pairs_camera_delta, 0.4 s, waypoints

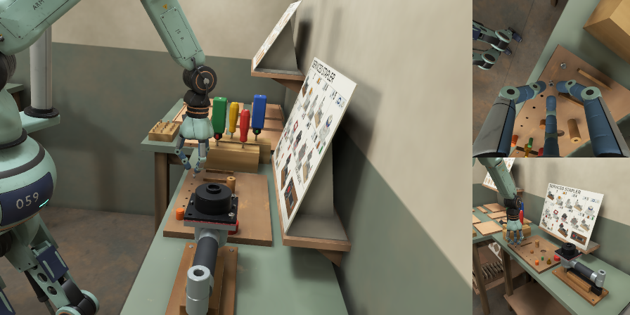R -119 24 1035, -9 93 37, 100 10 0, 21, tips 0 -18 147, 15 9 146, -16 9 147. Base. Camera 466, 8 -93 -37

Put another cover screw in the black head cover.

position x=-3 y=+21 z=+9 rotation rx=+0.3 ry=+0.0 rz=-0.1 thumb thumb_x=+0 thumb_y=+0 thumb_z=+0 index index_x=+0 index_y=+0 index_z=+0 middle middle_x=+0 middle_y=+0 middle_z=+0 | base forward=+0 left=+0 turn_left=+0.0
